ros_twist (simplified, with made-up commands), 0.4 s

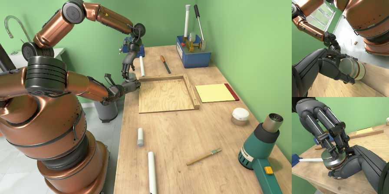R 511 93 74, 0 94 -34, 100 0 -1, 58, tips 13 5 105, 18 75 105, 3 75 105, -10 75 102. L 509 97 132, 0 -1 -100, 50 86 -1, 76, tips 13 5 105, 18 -83 105, 3 -84 105, -10 -84 102. Camera 612 -668 573, -3 78 -63, 100 -3 -7

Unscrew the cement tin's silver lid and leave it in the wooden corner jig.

right_twist: {linear: {x: 0.000, y: 0.000, z: 0.000}, angular: {x: 0.00, y: 0.00, z: 0.00}}
right_gripper: {position: 0.043}
right_thumb: {thumb_x: 0.000, thumb_y: 0.000, thumb_z: 0.000}
right_index: {index_x: 0.000, index_y: 0.000, index_z: 0.000}
right_middle: {middle_x: 0.000, middle_y: 0.000, middle_z: 0.000}
right_ring: {ring_x: 0.000, ring_y: 0.000, ring_z: 0.000}
left_twist: {linear: {x: -0.002, y: -0.005, z: -0.029}, angular: {x: 0.00, y: 0.00, z: 0.00}}
left_gripper: {position: 0.076}
left_thumb: {thumb_x: 0.000, thumb_y: 0.000, thumb_z: 0.000}
left_index: {index_x: 0.000, index_y: 0.000, index_z: 0.000}
left_middle: {middle_x: 0.000, middle_y: 0.000, middle_z: 0.000}
left_ring: {ring_x: 0.000, ring_y: 0.000, ring_z: 0.000}
